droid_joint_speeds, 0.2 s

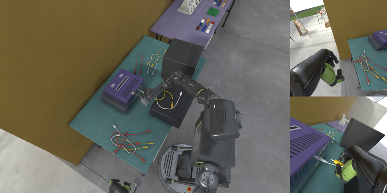R joints 74 42 -97 90 42 -112 155, 505 -374 132, 21 -28 -94, -22 -95 24, 0, tips 17 35 106, 19 56 107, 6 45 62, -10 43 56, -22 41 51. L joints 82 83 -53 109 100 -74 36, 439 333 422, 0 -42 -91, -100 1 0, 10, tips 17 -29 107, 17 -65 108, 6 -43 75, -10 -41 66, -22 -39 59. Torso joints 453. Base. Camera 305 377 1391, 14 -49 -86, -97 -26 0

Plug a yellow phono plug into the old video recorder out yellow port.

[-0.36, -0.18, -0.13, -0.55, -0.10, 0.34, 0.19, 1.00, 0.000, 0.000, 0.000, 0.000, 0.000, 0.000, 0.000, 0.000, 0.000, 0.000, 0.000, 0.000, 0.000, 0.000, 0.000, 0.00, 0.00, 0.00, 0.00, 0.00, 0.01, 0.00, 0.89, 0.000, 0.000, 0.000, 0.000, 0.000, 0.000, 0.000, 0.000, 0.000, 0.000, 0.000, 0.000, 0.000, 0.000, 0.000, 0.001, 0.000, 0.000, 0.00]
